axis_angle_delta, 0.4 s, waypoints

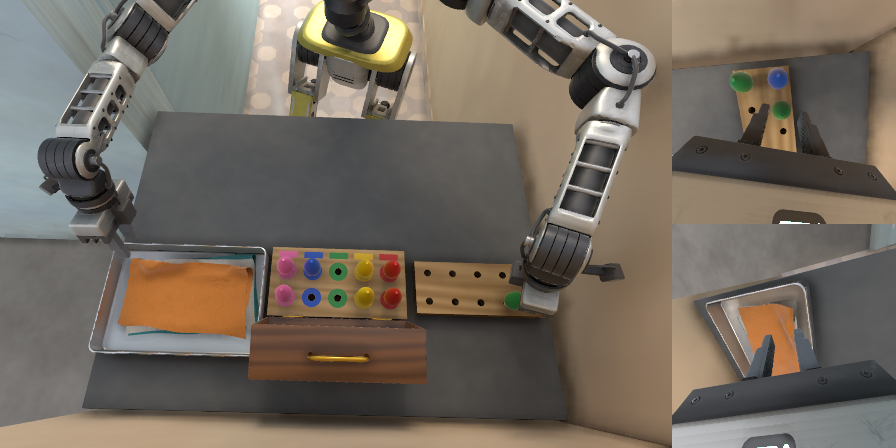R 660 -216 889, 31 10 -95, -89 -31 -32, 28. L 482 532 904, -1 31 -95, 100 1 0, 41. Base. Camera 730 227 1561, -35 -11 -93, -35 94 2

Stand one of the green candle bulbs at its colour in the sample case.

right position: 0.0 0.0 0.0
left position: 0.0 0.0 -5.6
base: 0.0 0.0 0.0
